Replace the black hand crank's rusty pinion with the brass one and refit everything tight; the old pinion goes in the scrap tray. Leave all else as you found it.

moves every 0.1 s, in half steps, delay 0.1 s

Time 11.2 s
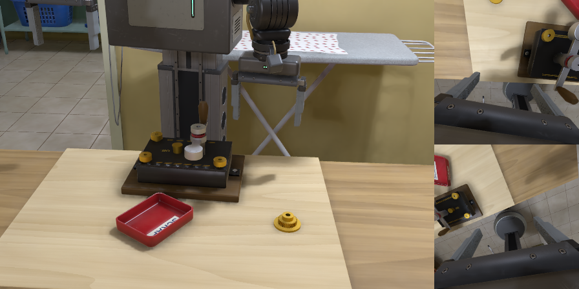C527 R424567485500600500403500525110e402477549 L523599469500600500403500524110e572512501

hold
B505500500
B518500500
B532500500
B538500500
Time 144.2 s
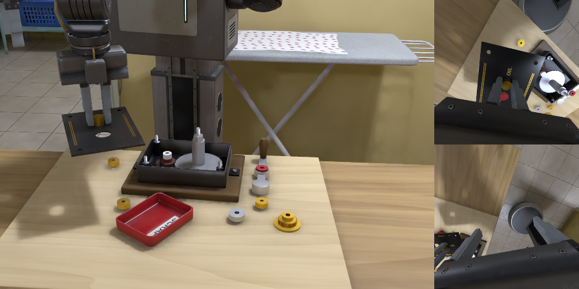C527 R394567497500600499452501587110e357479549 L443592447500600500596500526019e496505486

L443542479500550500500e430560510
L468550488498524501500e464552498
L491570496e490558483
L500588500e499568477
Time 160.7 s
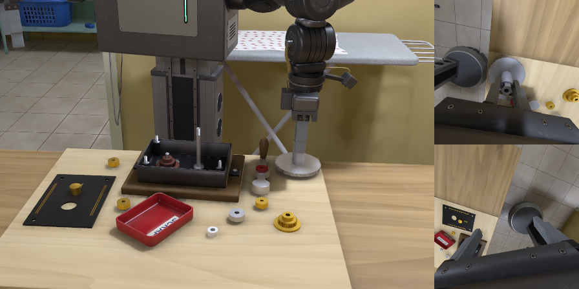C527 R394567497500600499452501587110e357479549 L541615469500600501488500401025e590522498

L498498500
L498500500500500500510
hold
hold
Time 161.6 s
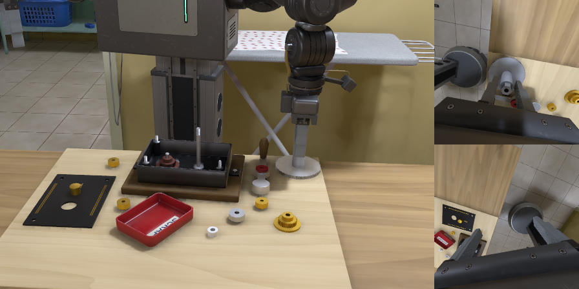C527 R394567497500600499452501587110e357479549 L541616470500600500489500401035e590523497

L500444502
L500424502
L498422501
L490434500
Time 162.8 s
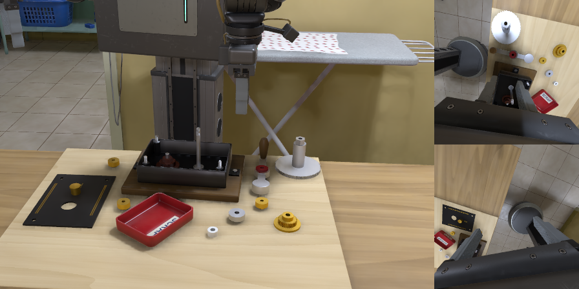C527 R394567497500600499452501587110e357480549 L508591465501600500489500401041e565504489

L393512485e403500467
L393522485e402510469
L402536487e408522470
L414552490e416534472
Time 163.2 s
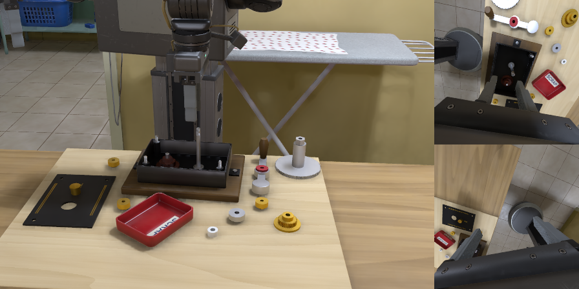C527 R394567497500600499452501587110e357479549 L485595462500600501489501401041e543504482

L444568493e444544475
L476576496e472548477
L495562497
L500538500
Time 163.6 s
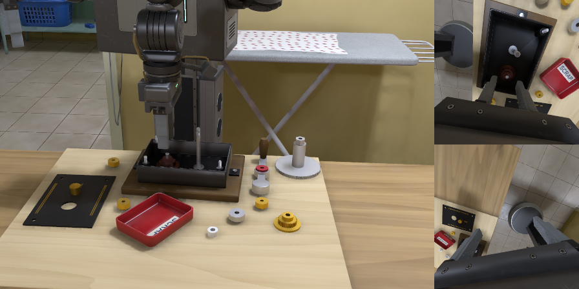C527 R394567497500600499452501587110e357479549 L474609461501600501489501401041e529513476

L502516500
hold
hold
L500500500
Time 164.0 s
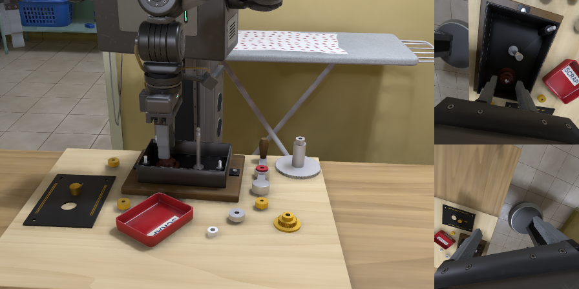C527 R394567497500600499452501587110e357479549 L474612461500600500489500401041e528516475

L500502500
L500514500
L500524500
L500530500
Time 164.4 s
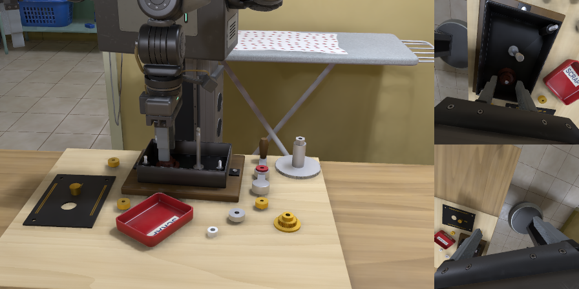C527 R394567497500600499452501587110e357479549 L474614461500600500489500401041e528517474

L500530502
L502518500
L502506500
hold
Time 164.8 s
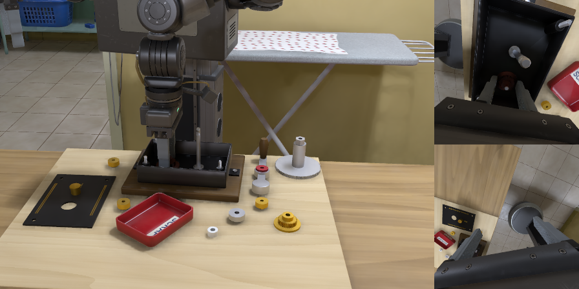C527 R394567497500600499452501587110e357479549 L474619461500600500489500401041e527521473

L500500502500502500460
hold
hold
hold
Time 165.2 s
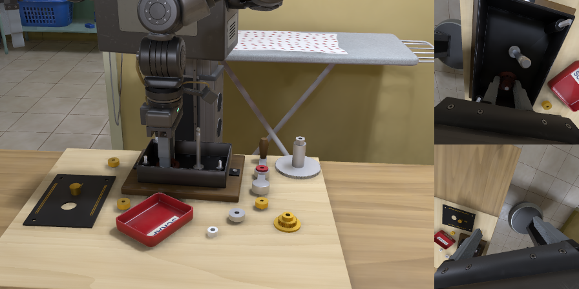C527 R394567497500600499452501587110e357479549 L474619461500600500488500401030e528521473

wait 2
L500486500
L500470500
L500442500
L500418500
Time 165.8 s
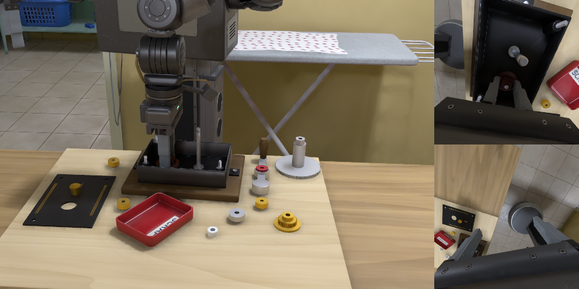C527 R394567497500600499452501587110e357479549 L474617461500600501488501401029e528520473

L500412498
L499428494
L499464467
L498496438
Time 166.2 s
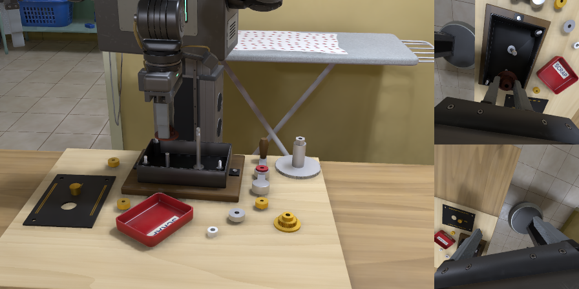C527 R394567497500600499452501587110e357479549 L474602461500600500488500401029e530510477

L497520415e467518492
L496530403e455528490
L496538401e448542486
L496544401
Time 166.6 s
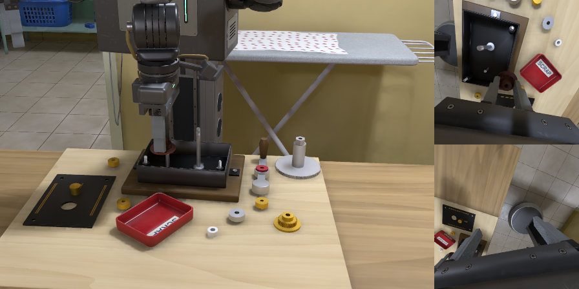C527 R394567497500600499452501587110e357479549 L474603444500600501488501401029e523513476

L497548407e438568485
L498552421498500501500e442576486
L497556450e459568490
L500554475e477556493
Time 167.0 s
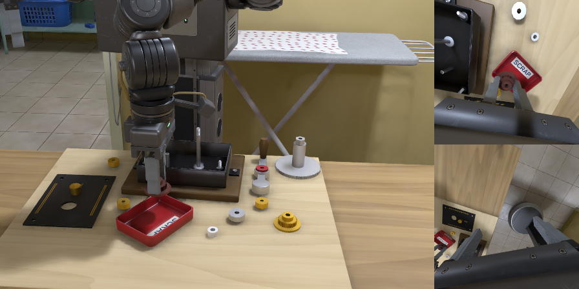C527 R394567497500600499452501587110e357479549 L473613424500600501488501401029e510526473

L502544492
L500532500
L500520502
L500510500
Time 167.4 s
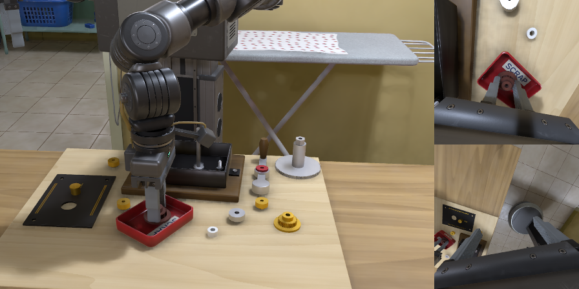C527 R394567497500600499452501587110e357479549 L473622421499600500488500401029e507535472

L500504500
L500502502500500500511
hold
hold
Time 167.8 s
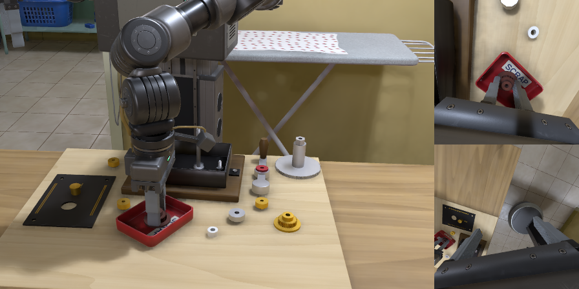C527 R394567497500600499452501587110e357479549 L473624421500600500488500401029e507536472

hold
hold
hold
L500488500
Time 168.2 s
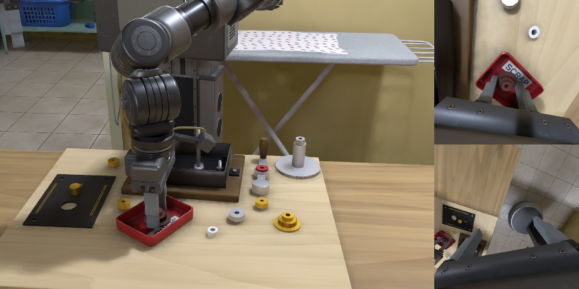C527 R394567497500600499452501587110e357480549 L473624421500600500488500401040e507536472

L500474500
L500456500
L502444500
L513448499
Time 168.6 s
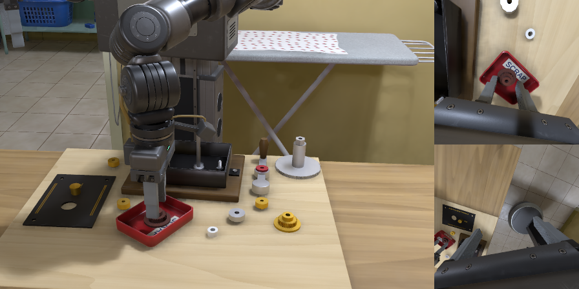C527 R394567497500600499452501587110e357480549 L473619421499600500488500401040e507533472

L531462501
L558478499500496500500
L583490497500494500500
L597498496500492500500
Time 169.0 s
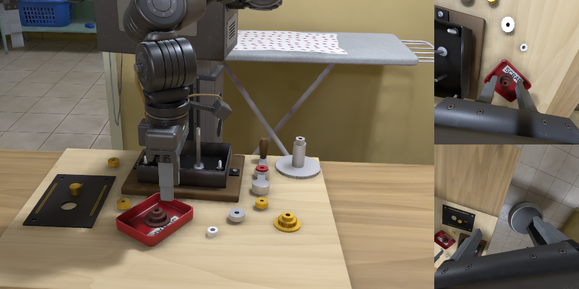C527 R394567497501600499452501587110e357480549 L482610421500600500490500401040e514526472

L601502497500492500500
L601506499502492500500
L601508499502490500500
L601512497500490500500
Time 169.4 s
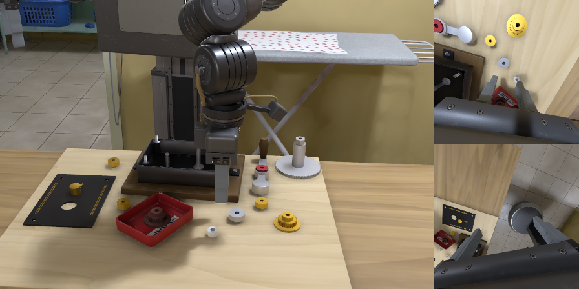C527 R394567497500600499451501587110e357480549 L501611421499600500495500400040e533524472

L599516496500492498500
L591520499500492498500
L574522499500492500500
L549522499500494500500
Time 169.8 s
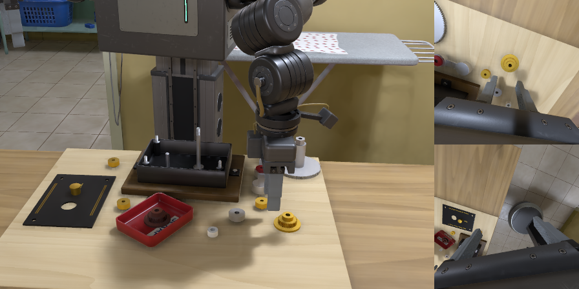C527 R394567497500600499452501587110e357480549 L524615420500600500502500400040e547526474

L527518500500496500500
L510510500
hold
hold
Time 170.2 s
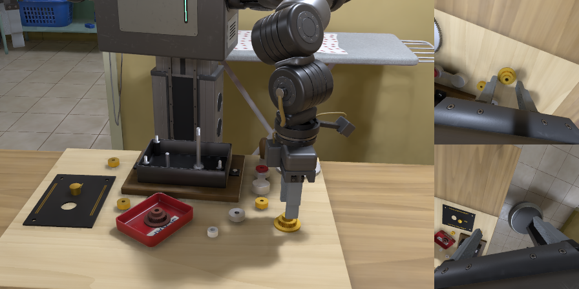C527 R394567497500600499452501587110e357480549 L529618420499600500505500400040e553528474

hold
L500500500
L500508500
L500520500
L500528500
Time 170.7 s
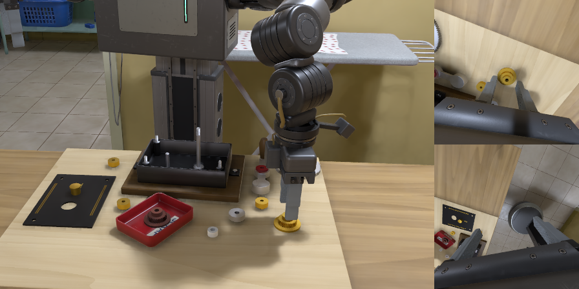C527 R394567497500600499452501587110e357479549 L529619420499600500505500400040e552529474

L500530500e503530495
L500524500
hold
L500502500
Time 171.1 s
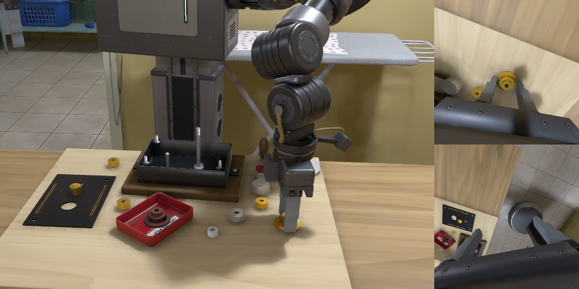C527 R394567497500600499452501587110e357479549 L529625420499600500505500400040e553534473

L500498500500500500460
hold
L500500500
hold
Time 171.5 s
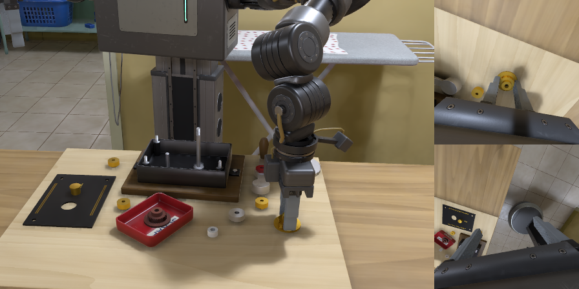C527 R394567497500600499452501587110e357479549 L529625420499600500505500400030e553534473

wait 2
L500488502
L495472503
L480450516
L462434530
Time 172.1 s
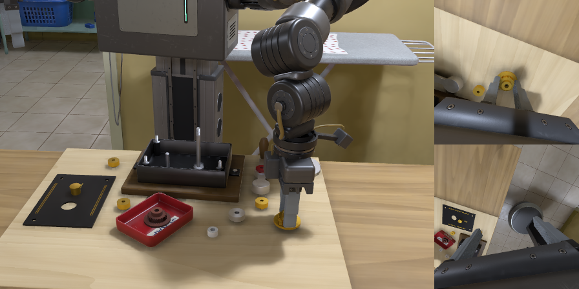C527 R394567497500600499452501587110e357480549 L529622420499600500505500400029e553532474

L445426543
L433428550
L428434553e485446513
L425440556e476444513
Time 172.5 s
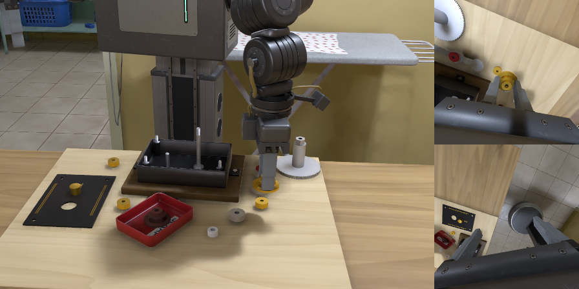C527 R394567497500600499452501587110e357479549 L520609427499600500505500400029e553523476

L422446560e473450512
L420450561500500500500e464448512
L418456561e458454511
L416462562e457466508
